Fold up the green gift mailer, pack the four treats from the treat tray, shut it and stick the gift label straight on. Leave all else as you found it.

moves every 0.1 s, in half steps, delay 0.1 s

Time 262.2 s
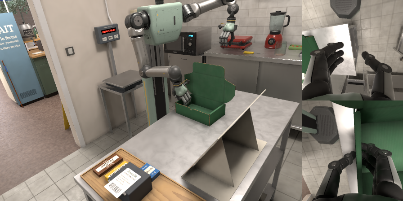C527 R531655539518597517567500426005t500501644i523524646m500524646r477523645e471615597 L628585623486599490582517555046t500533645i523469646m500469647r477469646e642512700

Rt500509495i500495499m500498500 B515437499
B516436499
B516434500
B515435500
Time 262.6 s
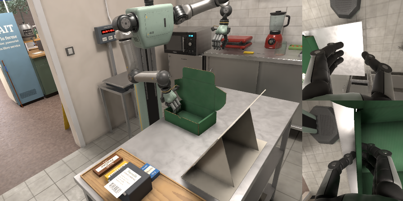C527 R511655519518597516567500426006t500501644i523524646m500525646r477523645e451615576 L608585603486599490582517554046t500533645i523469646m500469647r477469646e622513679

B515435500
B514440499
B513445499
B512451500
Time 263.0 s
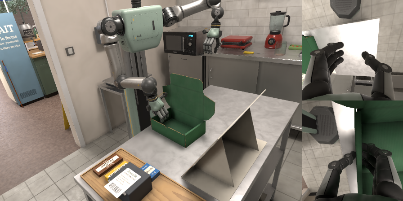C527 R492655498518597516567500426006t500501644i523524646m500525646r477523645e432615556 L589585582486599491582517554046t500533645i523469646m500469647r477469646e603513660

B511458500
B508467500
B505477500
B503486500
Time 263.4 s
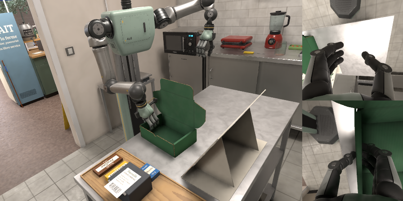C527 R481655486519597517567500426006t500501644i523524646m500525646r477523644e423615547 L578585570486599491582517554046t500533645i523469646m500469647r477469646e595513650

hold
hold
hold
hold
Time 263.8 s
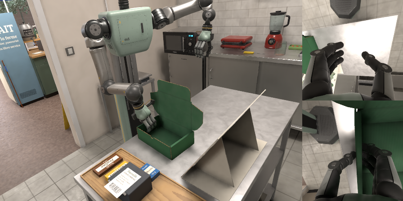C527 R478655484518597516567500426006t500501644i523524646m500525646r477523644e421615544 L575585568486599491582517554046t500533645i523469646m500469647r477469646e592513647

hold
hold
hold
hold
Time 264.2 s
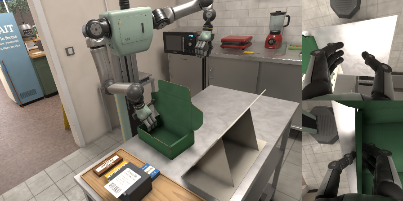C527 R479655484518597516567500426006t500501644i523525646m500525646r477523644e421615544 L576586568486599490582517554046t500533645i523469646m500469647r477469646e592513647

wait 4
Rt500505497i500496499r500495498
Rt500501500i500499500m500499500r500499500
Rt500499500i500501500m500501500r500501500
hold
Rt500499500i500501500m500502500r500501500
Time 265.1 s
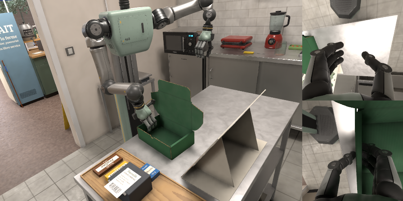C527 R479655484518597516567500426008t500500645i523526646m500526646r477525645e421615544 L576586568486599490582517554046t500533645i523469646m500469647r477469646e592513647

Ri500501500m500502500r500501500
Rt500496500i500504500m500504500r500504500
Rt500486500i500508500m500508500r500510501
Rt500480500i500510500m500510500r500514501
Rt500480500i500507500m500507500r500510501
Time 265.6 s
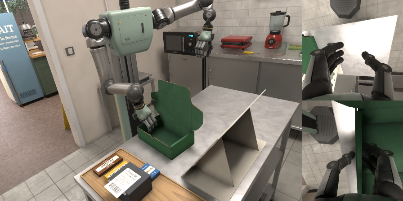C527 R479655484518597517567500426020t500493645i523531647m500531646r477531645e421615544 L576586568486599490582517554046t500533645i523469646m500469647r477469646e592513647

Rt500483500i500503500m500503500r500504501
Ri500499500m500499500r500499501
Rt500494500i500498500
Ri500497500m500497500r500497500
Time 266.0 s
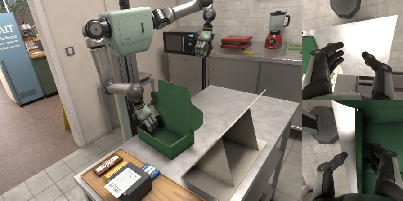C527 R479655485518597517567500426043t500475645i523535647m500535646r477537646e421615544 L576586568486599490582517554046t500533645i523469646m500469647r477469646e592513647

Ri500497500m500497500r500497500
Ri500497500m500497500r500497500
Ri500497500m500497500r500497500
Ri500497500m500497500r500497500
R496498500i500497500m500497500r500497500
R494496502i500496500m500497500r500497500
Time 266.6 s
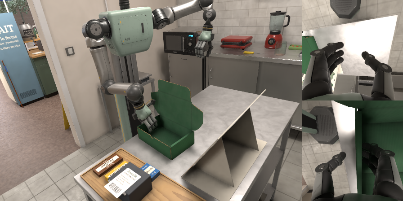C527 R479655484518597517567500426039t500473645i523530647m500530646r477532647e421615544 L576586568486599490582517554046t500533645i523469646m500469647r477469646e592513647

Rm500496500r500497500
Ri500496500r500497500
R498500502m500497500r500496500
Rm500498500
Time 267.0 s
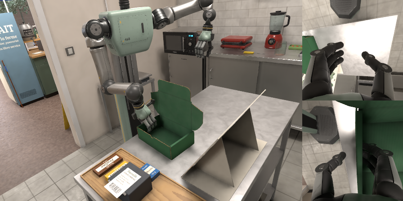C527 R478655485518597516567500426036t500473645i523527647m500527646r477529647e420615544 L576586568486599490582517554046t500533645i523469646m500469647r477469646e592513647

Rr500497500
Rm500499500r500498500
R496484502490500492500i500499500r500498500
R496464502480500482500
